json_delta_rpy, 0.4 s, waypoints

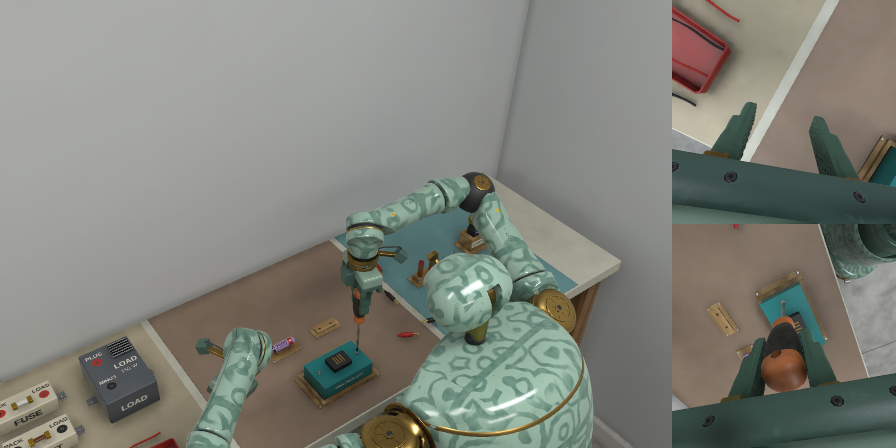R 438 -39 220, 0 0 -100, -93 37 0, 33. L 489 303 135, 34 5 -94, 16 -99 0, 55. Base. Camera -365 853 1373, 56 -56 -61, -70 -72 2

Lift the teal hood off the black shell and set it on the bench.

{"right": {"position": {"x": 1.2, "y": 0.1, "z": 0.0}, "rotation": {"roll": 0.2, "pitch": -0.4, "yaw": -53.1}, "grip": 0.00}, "left": {"position": {"x": 0.0, "y": -0.1, "z": -0.1}}, "base": {"forward": -0.1, "left": 0.1, "turn_left": 0.0}}
